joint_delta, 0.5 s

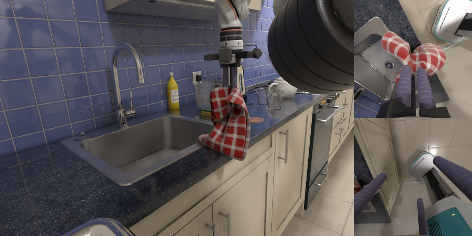R joints 133 42 75 125 92 103 -135, 410 -94 1148, 0 0 -100, 0 -100 0, 116. L joints 160 -12 -7 111 33 -60 -60, 545 237 1077, -1 1 -100, -89 -46 0, 14. Torso joints 757. Camera -129 387 1197, 96 3 -27, 1 -100 -8

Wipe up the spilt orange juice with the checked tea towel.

R500500500500500500501500 L402514625427393599434495
